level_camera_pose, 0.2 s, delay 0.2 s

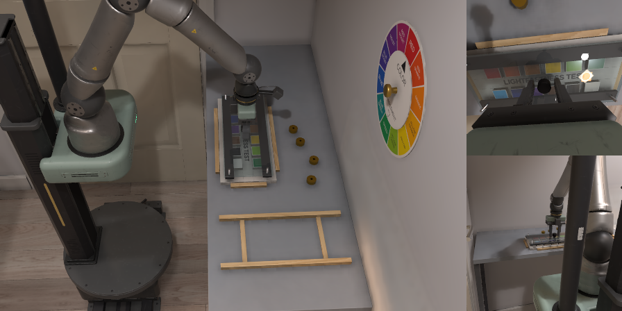R 35 1056 1023, 0 100 0, 3 0 -100, 40. Base. Camera 1103, 0 75 66, 100 0 0
R509764506500600500503500400040 B500500500

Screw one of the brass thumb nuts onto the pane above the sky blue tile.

R509761506500600500519500402040
